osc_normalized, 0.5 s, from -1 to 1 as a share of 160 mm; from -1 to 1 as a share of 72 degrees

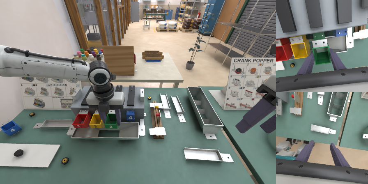R 320 -335 1091, 0 0 -100, 0 -100 0, 63. L 438 119 941, -1 0 -100, -2 -100 0, 51. Base. Head 0 41. Camera 155 0 1367, 76 0 -65, 0 -100 0

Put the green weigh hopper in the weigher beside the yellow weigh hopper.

[0.000, 0.000, 0.000, 0.000, 0.000, 0.000, 0.02, 0.083, 0.003, -0.047, 0.000, 0.000, 0.000, 0.27, 0.000, 0.000, 0.000, 0.000, 0.000]
